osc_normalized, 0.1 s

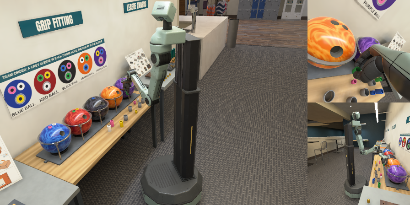R 251 -560 161, -3 -4 -100, 20 -98 3, 15, tips 19 39 149, 31 72 150, 8 74 150, -13 50 68. Base. Camera 552 1426 1100, -24 -85 -48, -96 29 -4

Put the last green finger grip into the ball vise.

[0.089, -0.032, 0.119, -0.012, 0.013, -0.032, 0.99, 0.000, 0.000, 0.000, 0.000, 0.000, 0.000, 0.000, 0.000, 0.000, 0.000, 0.000, 0.000, 0.000, 0.000, 0.000]
